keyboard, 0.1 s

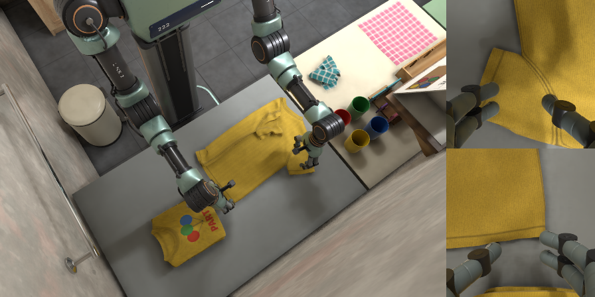R 10 1144 225, 28 94 19, 56 0 -83, 40, tips 0 -29 145, 12 28 147, -12 28 147. L 292 1145 374, -13 99 -6, -41 0 91, 45, tips 0 31 145, 12 -31 147, -12 -30 147. Base. Camera 1197, 1 94 33, 100 -1 0

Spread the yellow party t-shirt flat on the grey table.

R> d4 f3 s1 k1 j1 x4 thumb 0 3 0 index 0 -3 0 middle 0 -3 0 L> d3 f2 s5 e2 l1 x4 thumb 0 -4 0 index 0 3 0 middle 0 2 0
